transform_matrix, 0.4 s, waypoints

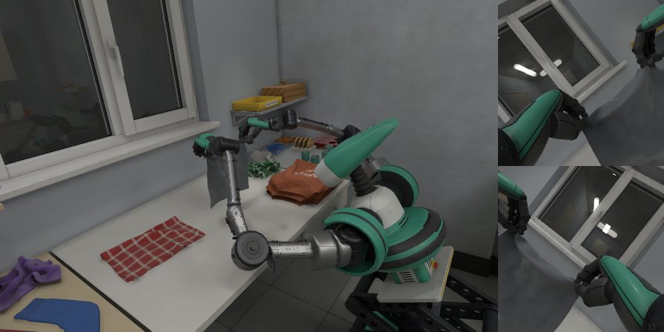R 698 -5 1097, 62 22 -75, 71 25 66, 0, tips 17 47 121, 22 56 125, 5 55 125, -12 50 122, -28 53 109. L 701 210 1098, 63 -21 -75, -70 26 -66, 0, tips 17 -46 122, 23 -58 126, 4 -51 124, -13 -50 121, -28 -52 109. Base. Camera -130 958 1442, 60 -72 -35, -78 -62 -9
right matrix: -0.336 0.710 0.619 0.698 0.942 0.253 0.221 -0.005 0.001 0.657 -0.754 1.097; gripper: 0.000; thumb: 0.017 0.047 0.121; index: 0.022 0.056 0.125; middle: 0.005 0.055 0.125; ring: -0.012 0.050 0.122; little: -0.028 0.053 0.109
left matrix: -0.335 -0.704 0.626 0.701 -0.942 0.260 -0.213 0.210 -0.012 -0.661 -0.750 1.098; gripper: 0.000; thumb: 0.017 -0.046 0.122; index: 0.023 -0.058 0.126; middle: 0.004 -0.051 0.124; ring: -0.013 -0.050 0.121; little: -0.028 -0.052 0.109
base: 0.000 0.000 0.000

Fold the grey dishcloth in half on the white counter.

right matrix: -0.336 0.711 0.618 0.699 0.942 0.252 0.222 -0.006 0.001 0.657 -0.754 1.096; thumb: 0.019 0.065 0.111; index: 0.020 0.040 0.118; middle: 0.004 0.049 0.121; little: -0.028 0.054 0.109
left matrix: -0.336 -0.705 0.625 0.702 -0.942 0.260 -0.213 0.210 -0.013 -0.660 -0.751 1.097; thumb: 0.019 -0.068 0.111; index: 0.020 -0.040 0.119; middle: 0.004 -0.047 0.121
base: -0.049 0.062 -0.002
